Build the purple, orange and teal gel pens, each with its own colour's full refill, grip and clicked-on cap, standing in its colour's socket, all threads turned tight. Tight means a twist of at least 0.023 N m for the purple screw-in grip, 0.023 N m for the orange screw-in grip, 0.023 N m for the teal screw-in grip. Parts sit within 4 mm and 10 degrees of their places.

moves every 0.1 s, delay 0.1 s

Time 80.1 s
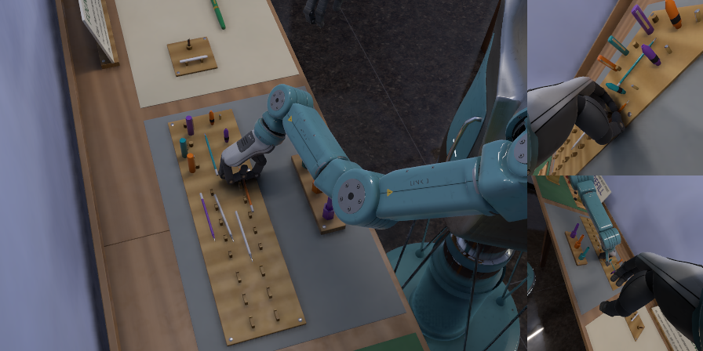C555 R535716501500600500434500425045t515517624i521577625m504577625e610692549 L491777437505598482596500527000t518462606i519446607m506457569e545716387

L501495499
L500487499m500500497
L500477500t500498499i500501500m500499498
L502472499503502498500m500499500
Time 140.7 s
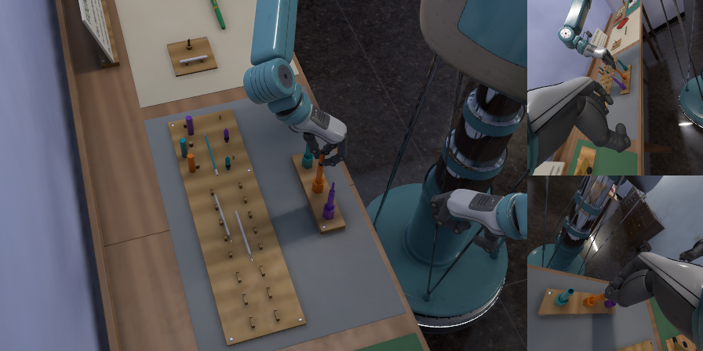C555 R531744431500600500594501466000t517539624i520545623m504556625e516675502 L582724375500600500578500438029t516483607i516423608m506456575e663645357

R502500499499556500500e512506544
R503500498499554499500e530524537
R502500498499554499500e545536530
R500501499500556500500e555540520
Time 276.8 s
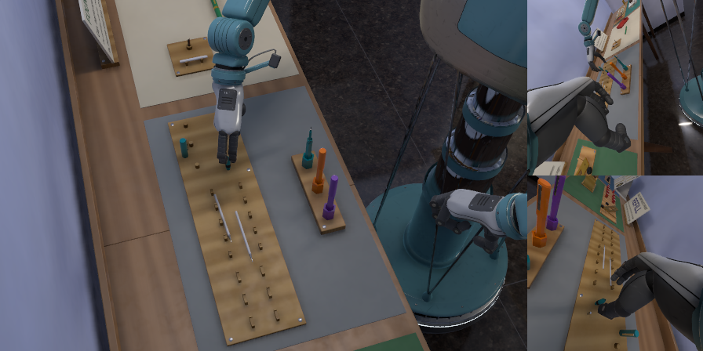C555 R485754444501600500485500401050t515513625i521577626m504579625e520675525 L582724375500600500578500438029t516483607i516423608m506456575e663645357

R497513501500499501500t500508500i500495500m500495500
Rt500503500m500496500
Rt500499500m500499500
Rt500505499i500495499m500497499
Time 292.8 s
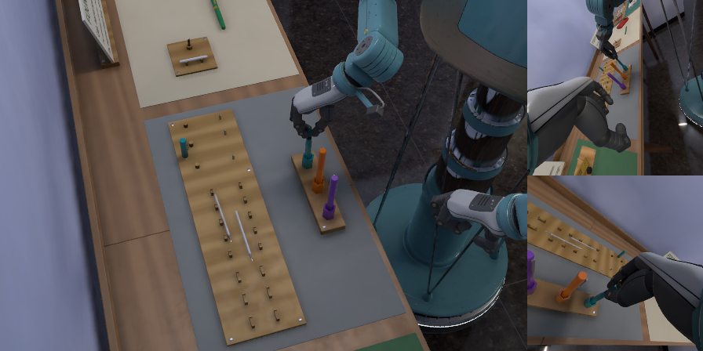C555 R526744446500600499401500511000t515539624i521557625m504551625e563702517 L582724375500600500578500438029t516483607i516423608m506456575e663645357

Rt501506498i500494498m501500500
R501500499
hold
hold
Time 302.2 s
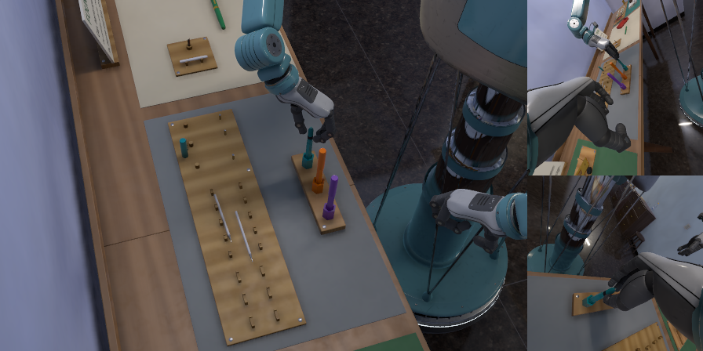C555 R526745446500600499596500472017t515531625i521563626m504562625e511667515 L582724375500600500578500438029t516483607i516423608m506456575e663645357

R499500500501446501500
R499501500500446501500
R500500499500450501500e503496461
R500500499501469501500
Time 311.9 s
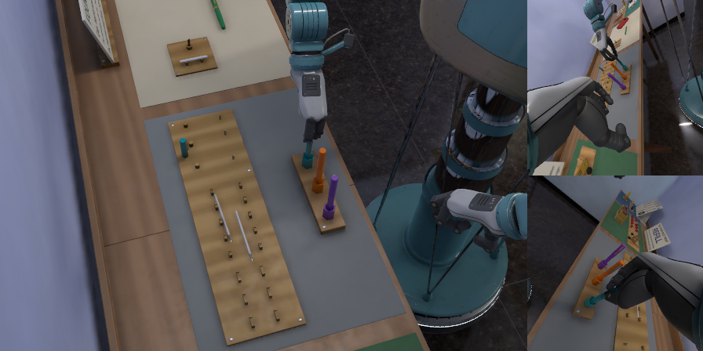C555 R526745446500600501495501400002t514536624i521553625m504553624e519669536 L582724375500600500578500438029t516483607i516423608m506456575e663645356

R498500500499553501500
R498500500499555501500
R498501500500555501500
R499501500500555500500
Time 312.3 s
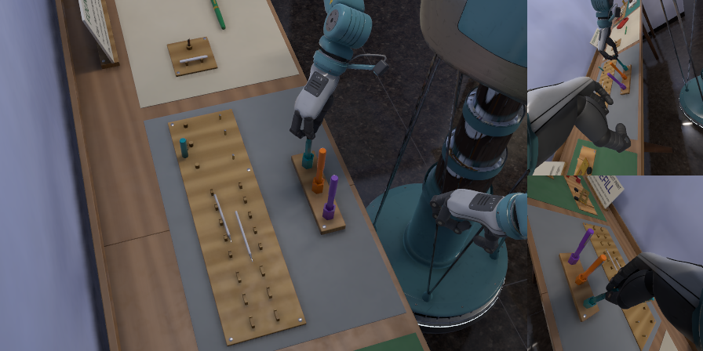C555 R526745445500600499427500432001t513537624i521551624m504555625e541688537 L582724375500600500578500438029t516483607i516423608m506456575e663645357

R500501500501555500500e552533453
R501500499501550500500
R502500499501530501500t501509497i500499500m501495498
Rt501507498
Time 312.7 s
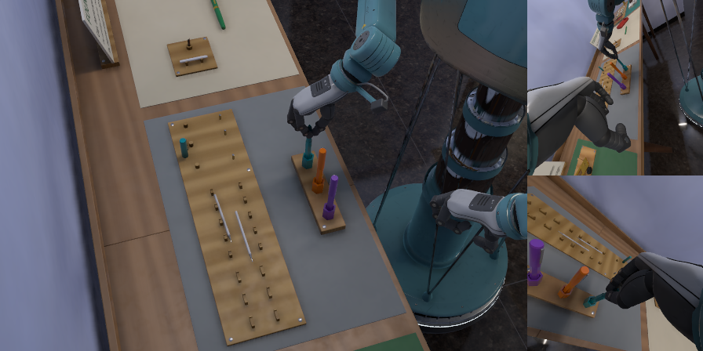C555 R526745445500600500400500499000t514538623i521548623m503556625e563702520 L582724375500600500578500438029t516483607i516423608m506456575e663645357

Rt501506499i500501501
Rt501505499
hold
Rt501504499m500496499
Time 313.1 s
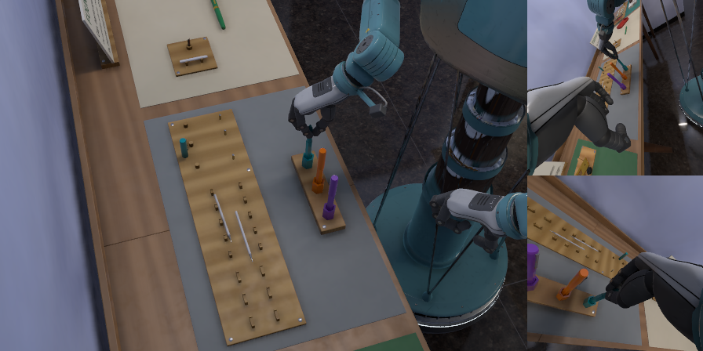C555 R526745446499600500400499502000t514537624i521549624m504556625e565703517 L582724375500600500578500438029t516483607i516423608m506456575e663645357

Rt500501500m500499500
R499500500500497500500t500499500m500501500
R500500500500491500500t500499500i500502500
R500500500500483499500t500498500i500503500m500502499
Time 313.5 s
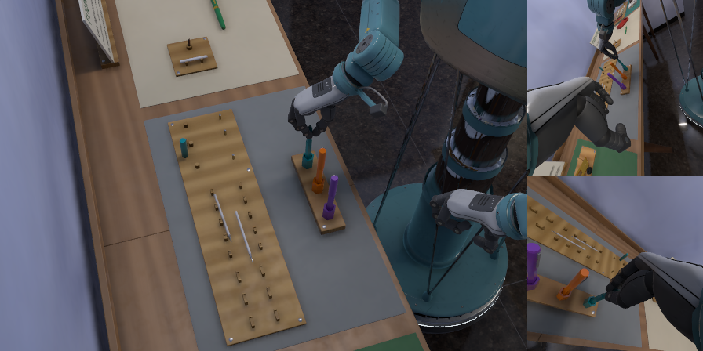C555 R526745445499600500400499498002t514536624i521549624m504558626e565703518 L582724375500600500578500438029t516483607i516423608m506456575e663645357

R500500500500472499500t500497500i500504500m500502500
R500500500500462500500t501495500i500509501m500505500e465481536
R500500500500455500500i500512501m500504500
R501500500500451500500t501498500i500509501
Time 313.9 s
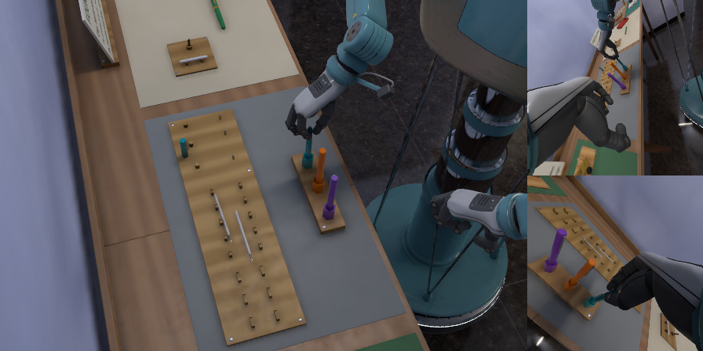C555 R526745445499600501411499455010t514533624i521555625m504561626e556698528 L582724375500600500578500438029t516483607i516423608m506456575e663645357

R501500500500449499500
R501500500500449499500
R500500500500449499500
R500500500500451499500
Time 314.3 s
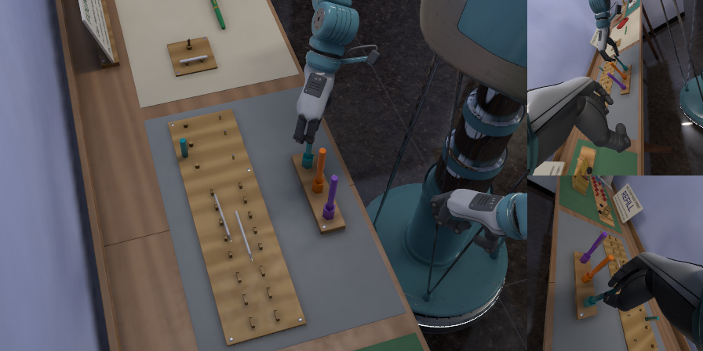C555 R526745446499600501465500406016t515531624i521562625m504563625e534682539 L582724375500600500578500438029t516483607i516423608m506456575e663645356

R499499501500457499500
R498499501500462499500
R498499501500464499500
R498500500500463500500
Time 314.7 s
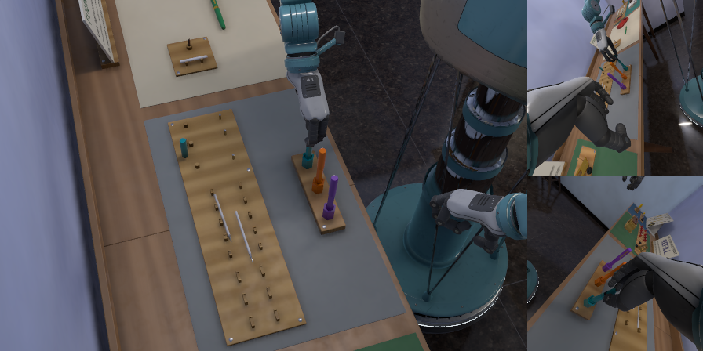C555 R526745446499600501525501403016t515531624i521562625m504563625e517666534 L582724375500600500578500438029t516483607i516423608m506456575e663645356

R499500499500463500500
R501499499500472499500
R501499499500486499500
hold
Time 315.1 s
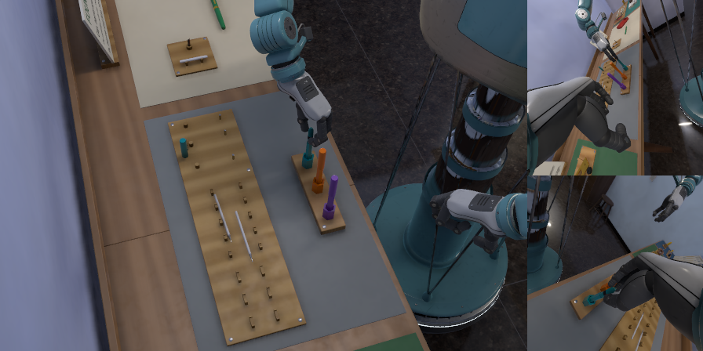C555 R526745446499600500564501424016t515531624i521562625m504563625e513665526 L582724375500600500578500438029t516483607i516423608m506456575e663645357

hold
Rm500499500
R500500501t500505500i500496500m500495500
R500499502499501499500
R500499502499503499500i500495500m500495500
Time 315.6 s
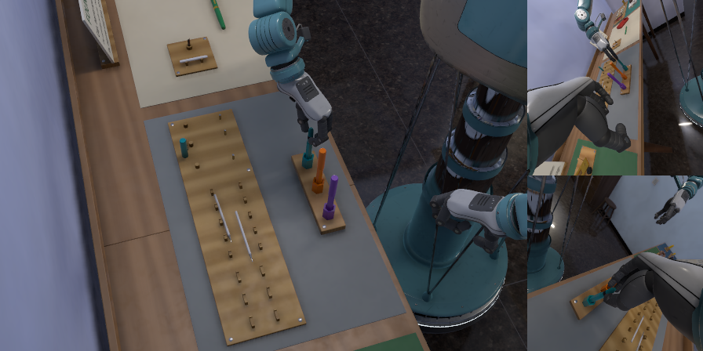C555 R526745446500600500565501424012t515533624i521561625m504560626e513665526 L582724375500600500578500438029t516483607i516423608m506456575e663645357

R500500500500506500500t500504500i500495500m500494500e498495503
R500500500501515500500t500504500i500495500
R500500500500524500500t500499500i501500500m500494500
R501501501500531500500t501503499i500497499m500499499e509502518
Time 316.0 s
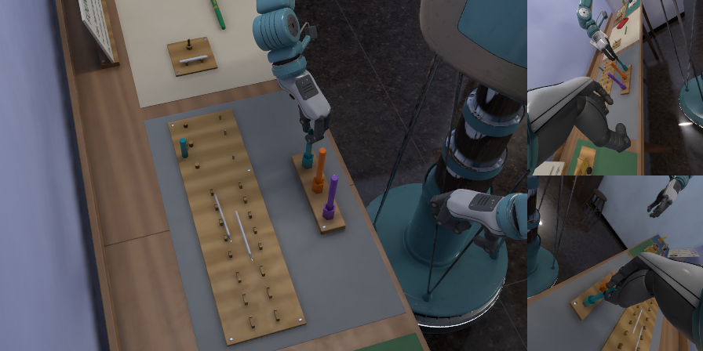C555 R526745446500600500552500415004t514536625i521557626m504554626e512664527 L582724375500600500578500438029t516483607i516423608m506456575e663645356

R502500499500535500500t502509497i500493497m500499498e519515522
R502500499500539499500t503516495i499489496m501498498e530527524
R501500499500543500500t503516494
R499500499500548501500i499490496m500496498
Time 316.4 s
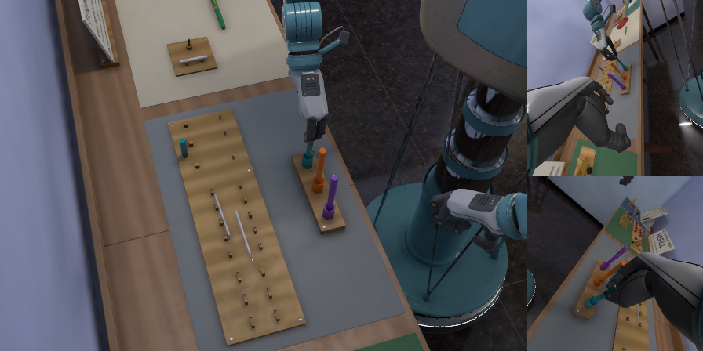C555 R527745446501600501503501400001t514538624i521555625m504553624e520669536 L582724375500600500578500438029t516483607i516423608m506456575e663645357

R498500499499552501500
R498500500500555501500m500495497
R498500500500557501500t505513496m501496499
R498500500500557500500
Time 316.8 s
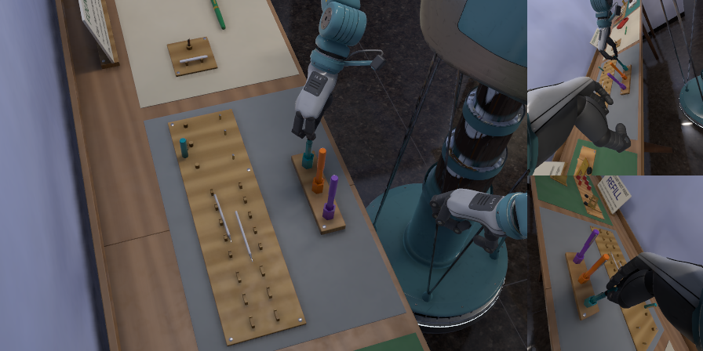C555 R526745446501600500433500425000t510539623i522553624m504553624e542687539 L582724375500600500578500438029t516483607i516423608m506456575e663645357

R498500500501557500500
R499500500501555500500i499495498m500493496e547525446
R501500499501538500500
R500500499501516501500i499495498m500493496e507504483
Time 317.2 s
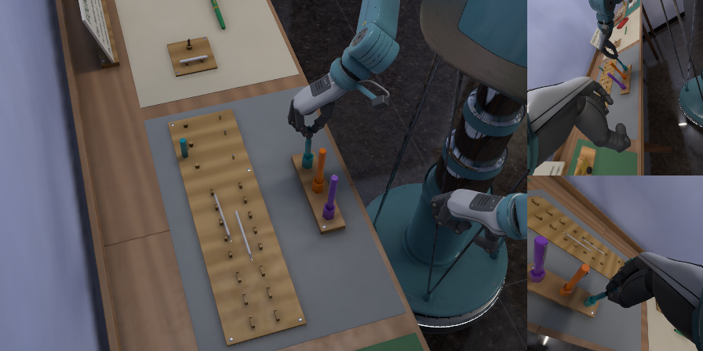C555 R526745446501600499400501495000t510540623i521550623m504556626e567702521 L582724375500600500578500438029t516483607i516423608m506456575e663645357

hold
R500500501500500500500
R500500500t503513495i499497499m501491496
Rt502511496i499498499m501493497
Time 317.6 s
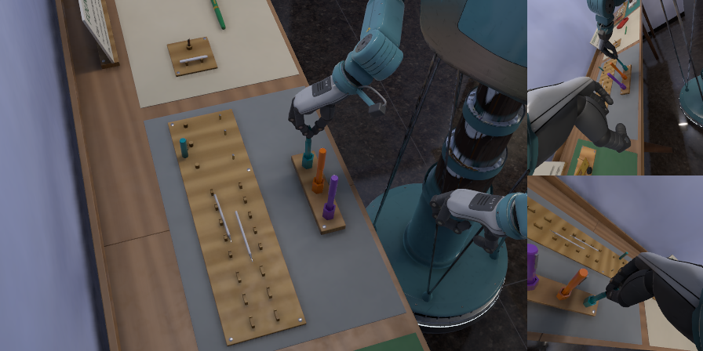C555 R526745446500600500400500502000t512540623i521548623m503557626e568703517 L582724375500600500578500438029t516483607i516423608m506456575e663645357

R500500500500499500500t501504499i500499500m501497499
R500500500500498500500t501500500i501500500m500500499
R500500500500493500500t501499500i501501500m500501500
R500500500500487500500t501498500i500502500m500501500
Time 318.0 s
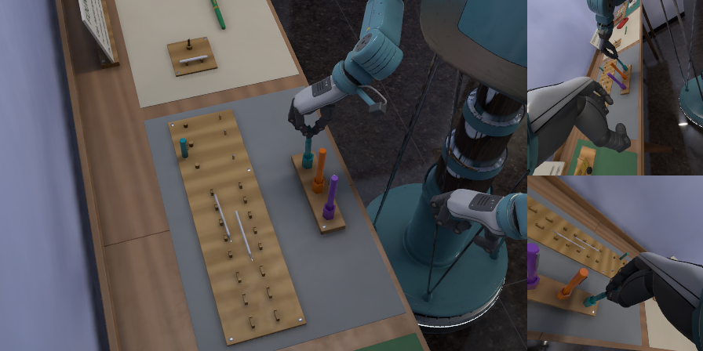C555 R526745446500600500400500500000t511539624i521549623m503558626e568703517 L582724375500600500578500438029t516483607i516423608m506456575e663645357

R500500500500475500500t501498500i500503500m500502500
R500500500500464500500t501496500i500506500m500505500e468485536
R500500501500456500500t502494500i500510501m500506499
R500500501500452500500t503493500i500512502m501504499
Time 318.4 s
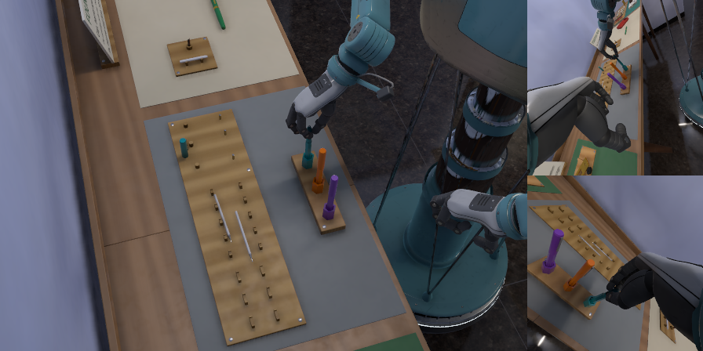C555 R526745446500600500409500460006t513536624i521553623m503561626e560699527 L582724375500600500578500438029t516483607i516423608m506456575e663645357

R501500500499450499500i500508502m501501499
R501500499499450499500t501498501
R501500500500450499500t500500501i500500501m500499500
R500500500500450499500
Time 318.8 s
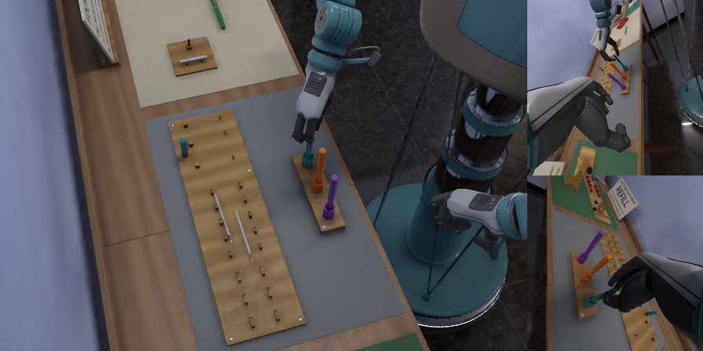C555 R526745446500600500459500409018t515530624i522563625m504564625e539685539 L582724375500600500578500438029t516483607i516423608m506456575e663645357

R499499501500454499500t500501500
R497499501499460499500
R498499501499466499500e473475482
R498499500499480500500
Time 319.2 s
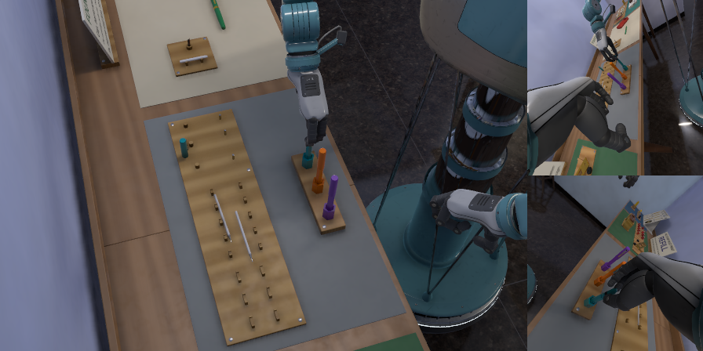C555 R526745446500600500521500402017t515531624i521562626m504563625e519668535 L582724375500600500578500438029t516483607i516423608m506456575e663645357

R499499500500493500500
R500500500
hold
Rt500503500i500496500m500497500
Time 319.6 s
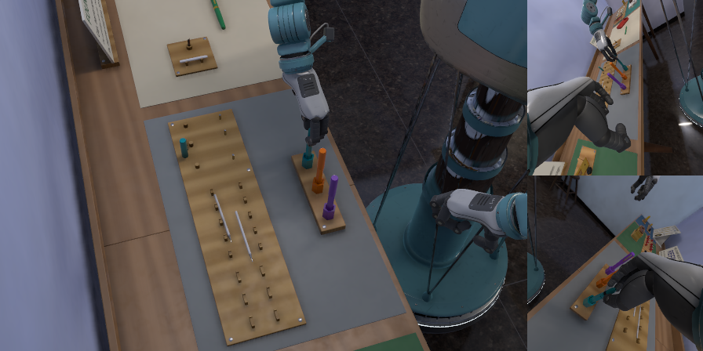C555 R526745446500600500532500405016t515531624i521562626m504563625e515665532 L582724375500600500578500438029t516483607i516423608m506456575e663645356

R500500499t500505500i500494500m500495500
R501500499500501500500t500505500i500494500
R501500499500503500500t500505500i500493500m500495500
R501500500500506500500t500505500i500493500m500495500
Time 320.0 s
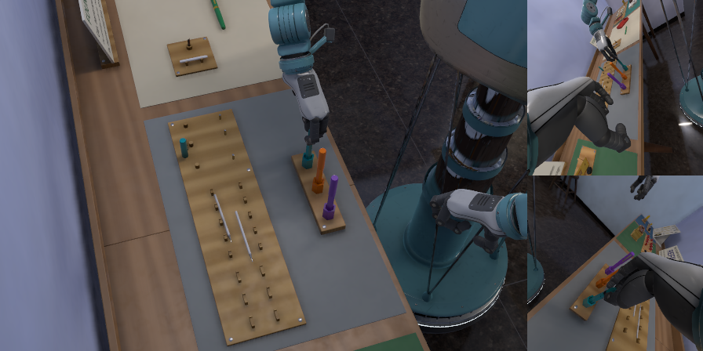C555 R526745446500600500531500405008t515535625i522557626m504558625e515665532 L582724375500600500578500438029t516483607i516423608m506456575e663645356

R500501500500515500500t500500499i499499499m500495500
R500501500500525500500m500495500
R501500500500534500500t501506499i499493498m500500499
R501500499500541500500t501512497i500490498m500499499
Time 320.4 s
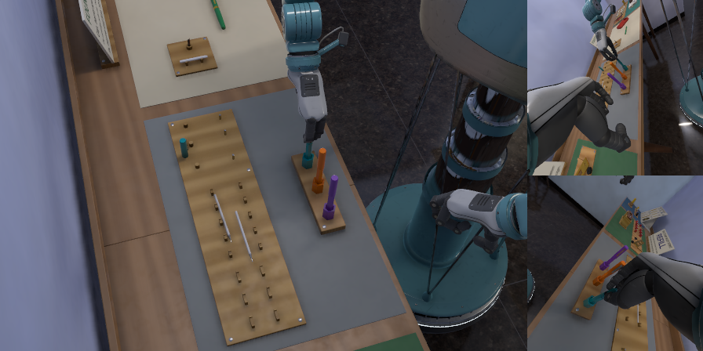C555 R526745446500600500505500400005t515535624i521555626m504553626e518667535 L582724375500600500578500438029t516483607i516423608m506456575e663645356

R500500499500546500500t502517495i499487496m500498498
R499500499500551500500t503518494i499487495m500495498
R498500500500553501500m501494497
R498500500500553501500m501495497
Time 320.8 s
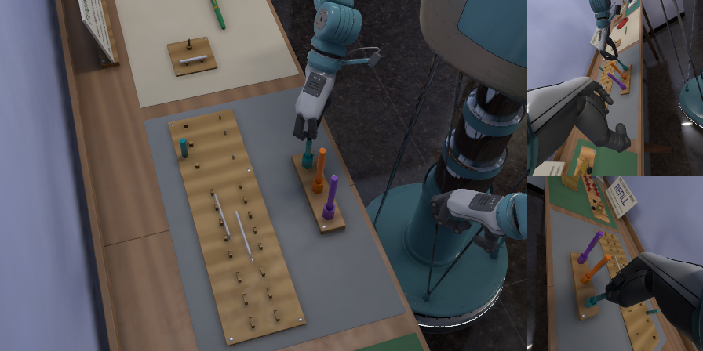C555 R526745445501600500440501420000t514539624i521549625m503555626e534683538 L582724375500600500578500438029t516483607i516423608m506456575e663645356

R499500500500553501500m501493496
R500500500501553500500t503514495i499499500m500491496e550532455
R500500499501553500500i499497499m500493497
R499500499501553501500
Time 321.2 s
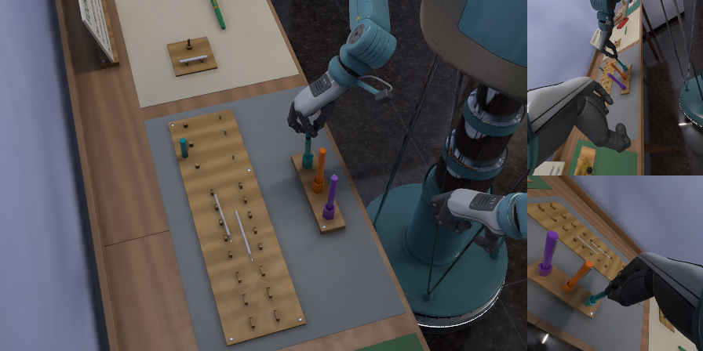C555 R526745446501600500401501484000t511542623i520542623m503556625e558699526 L582724375500600500578500438029t516483607i516423608m506456575e663645357

R499500499501538501500t506514495i500497498m501492497
R498500499501517500500
R498500500i500498499
Re495500501
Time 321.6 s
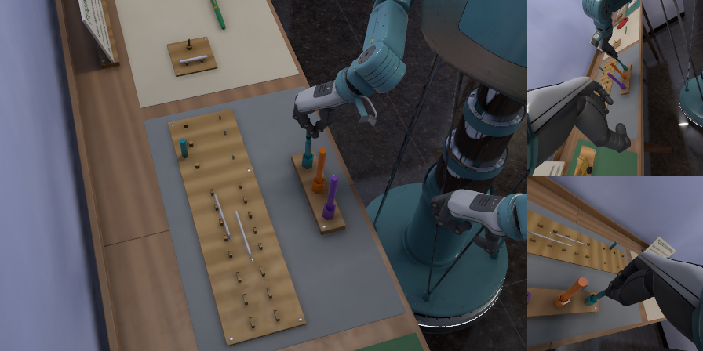C555 R527745446500600500404500528000t510544622i520539621m504550624e569704509 L582724375500600500578500438029t516483607i516423608m506456575e663645357

R497500499500499500500
hold
hold
Rt506507498i500503501m500501500
Rt505493501i502515504m500511501
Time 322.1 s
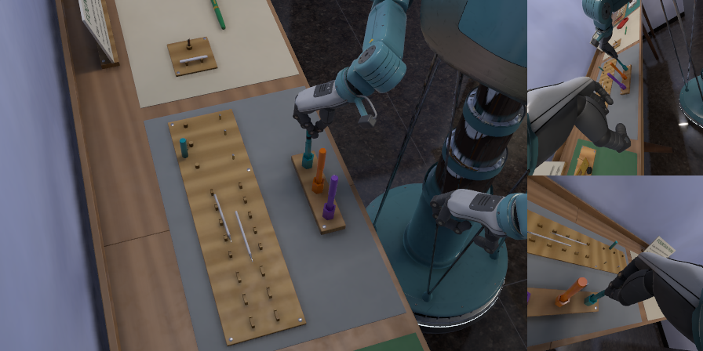C555 R527745446500600500404500528000t510544622i521540622m504550624e568704510 L582724375500600500578500438029t516483607i516423608m506456575e663645357

Rt505480502i501526505m500516502
Rt505477502i502530505m500520502
Ri502532504m501518501
Ri501528502m501513499
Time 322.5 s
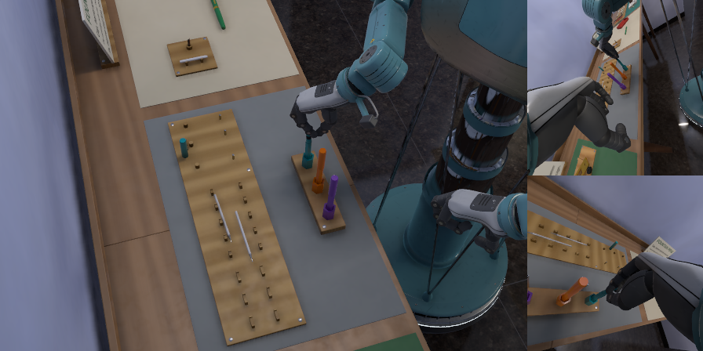C555 R527744445500600500404500528011t513530624i521549622m504565625e568704509 L582724375500600500578500438029t516483607i516423608m506456575e663645356

Ri499513500m500504500
Ri499503500m500499500
Ri499498501
Rm500498500
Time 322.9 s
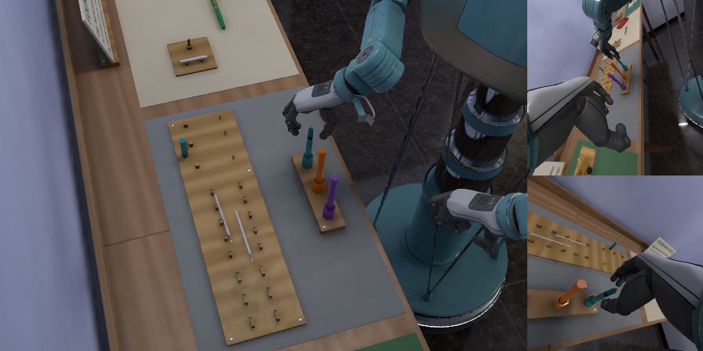C555 R526745446500600500404500528040t515521624i521576625m504575625e568704510 L582724375500600500578500438029t516483607i516423608m506456575e663645357

hold
hold
hold
hold
hold
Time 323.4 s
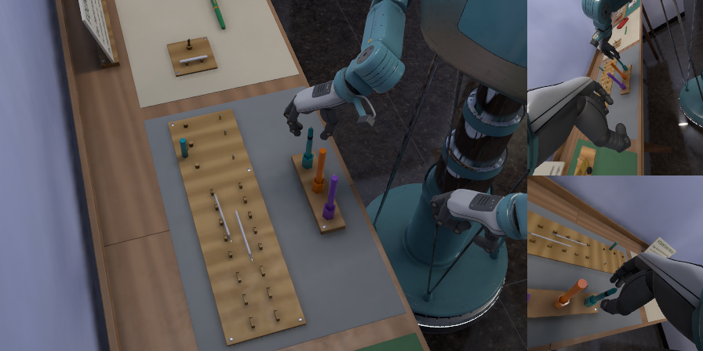C555 R526745445500600500404500527037t515520624i521573625m504573625e568704509 L582724375500600500578500438029t516483607i516423608m506456575e663645357

hold
R500494500500493500500
R500485500500483500500
R500478501500475500500
R499474501500472500500
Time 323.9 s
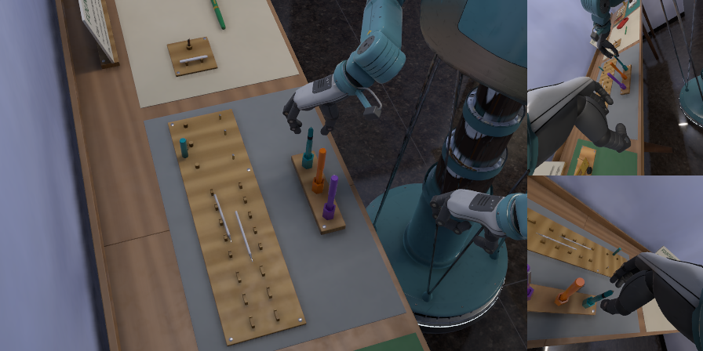C555 R526740445500600500401500512037t515520624i521573625m504573625e566703513 L582724375500600500578500438029t516483607i516423608m506456575e663645357

R493478501500477500500
R483487502500485500500
R467500503500498500500e479493506
R451510505500510500500
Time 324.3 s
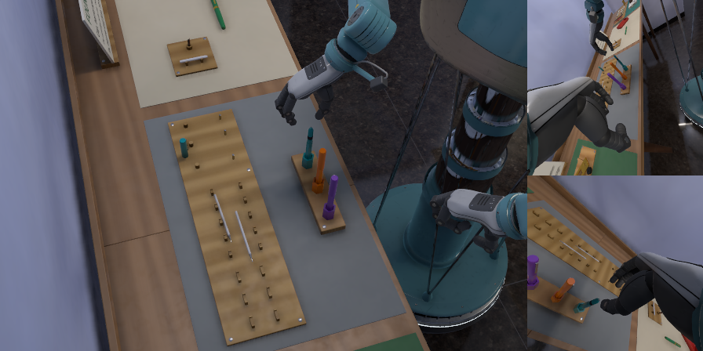C555 R521733446500600501401500483037t515520624i521573625m504573625e557700521 L582724375500600500578500438029t516483607i516423608m506456575e663645357

R442516506499517500500
R440518506499519500500
R440518507500519500500
R440518507500519500500
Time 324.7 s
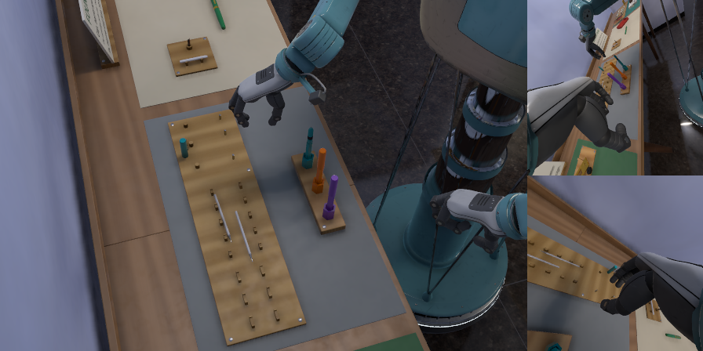C555 R497740449501600500400501507037t515520624i521573625m504573625e550699516 L582724375500600500578500438029t516483607i516423608m506456575e663645357

R440519507500519501500e477492471
R440519506500519501500e474488468
R443518506500518501500
R449519505500516501500
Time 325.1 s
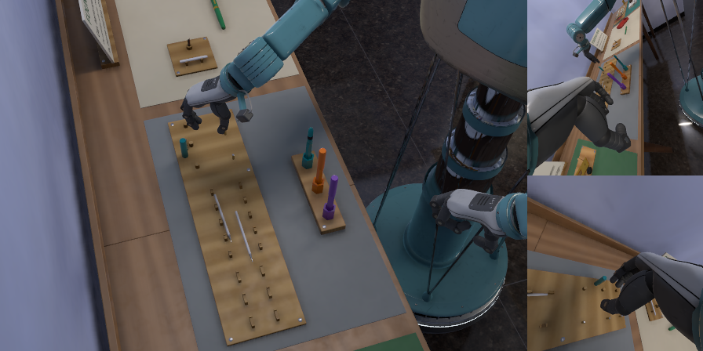C555 R471748452501600500406501533037t515520624i521573625m504573625e540696504 L582724375500600500578500438029t516483607i516423608m506456575e663645357

R465520503500511501500
R483519502500506501500
R495514501
R499506500
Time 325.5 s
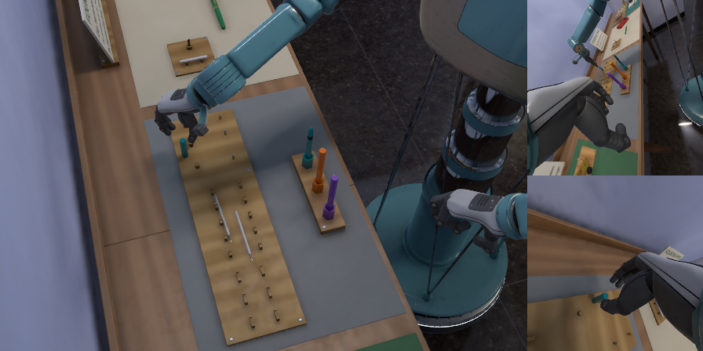C555 R458756453501600500411501546037t515520624i521573625m504573625e533689491 L582724375500600500578500438029t516483607i516423608m506456575e663645357

hold
hold
R501507501t500501500i500499500m500499500
R502514502499501500500t500505500i500495500m500495500
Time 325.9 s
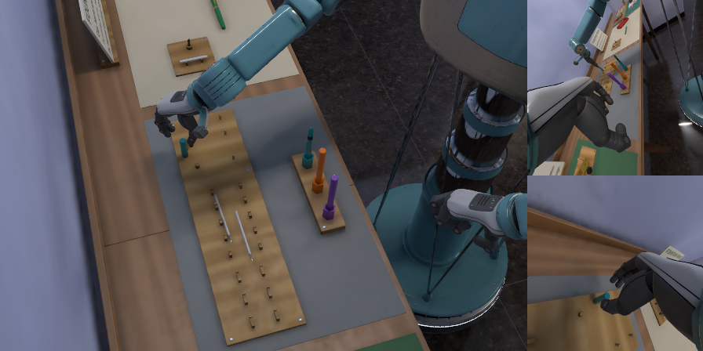C555 R458757453500600500411500546037t515520624i521573625m504573625e532689490 L582724375500600500578500438029t516483607i516423608m506456575e663645357

R502516501
R502514501t500505500i500495500m500495500
R501511501t500505500i500495500m500495500
R500508501t500504500i500495500m500495500
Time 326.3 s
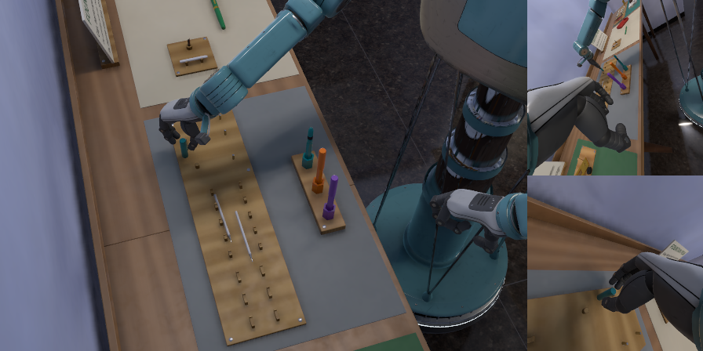C555 R459763453500600499412500547027t515525624i521568625m504568625e533689488 L582724375500600500578500438029t516483607i516423608m506456575e663645357

R500504500t500504500i500495500m500495500
Rt500505500i500494500m500495500
Ri500494500m500495500
R500500500t500505500i500494500m500495500
